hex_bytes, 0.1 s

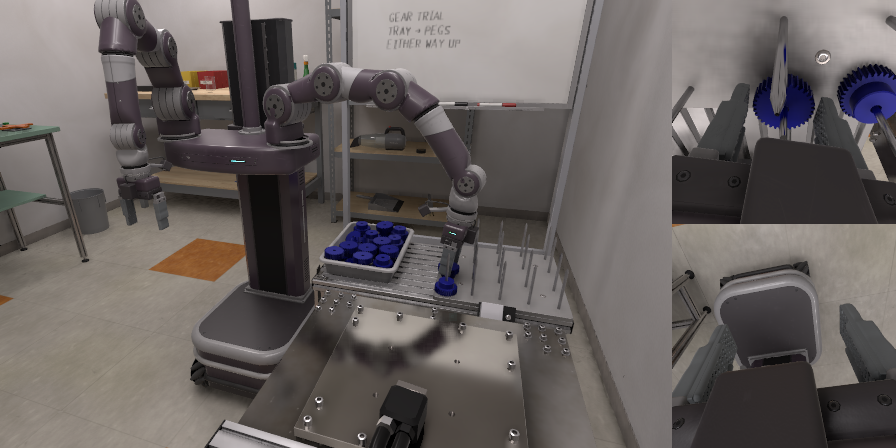R -505 394 974, 0 100 0, -94 0 33, 94. L 275 492 893, -11 99 5, -50 -1 -86, 59. Base. Camera 524, -1 39 92, 100 2 0

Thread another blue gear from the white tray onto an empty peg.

8008008008008008000007FA8037A98008008005E2800800800
